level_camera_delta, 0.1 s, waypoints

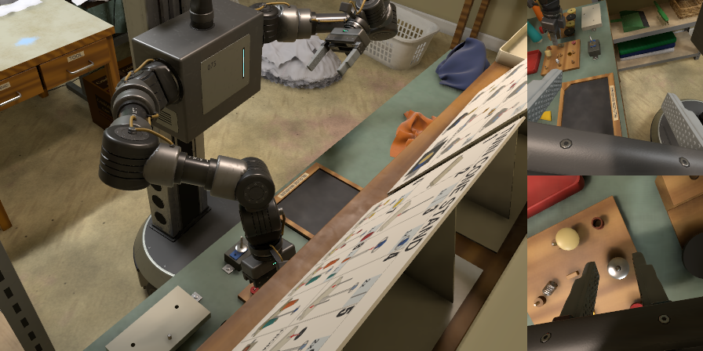R 65 922 607, 21 94 -28, -79 0 -61, 38. L 190 672 1146, -58 48 -66, -55 36 75, 110. Base. Camera 980, 3 68 73, 100 -4 0

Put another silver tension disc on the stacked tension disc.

R500506500500500500500 L500500501 B500500500
